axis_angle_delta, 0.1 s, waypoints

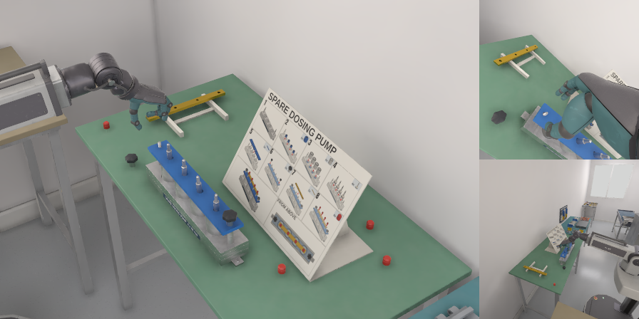R 643 -3 194, 1 0 -100, 99 13 1, 58, tips 15 11 122, 24 84 123, 6 84 123, -8 32 78, -18 32 70. Base. Camera 146 -1387 1220, 38 68 -63, 87 -49 -1

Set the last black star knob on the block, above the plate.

position: -1.0 6.3 -2.0; rotation: 0.02 0.02 1.00 17.8; gripper: 5.8; thumb: -0.1 -0.1 0.0; index: 0.0 0.0 0.0; middle: 0.0 0.1 0.0; ring: 0.0 0.0 0.0; little: 0.0 0.0 0.0
base: 0.0 0.0 0.0
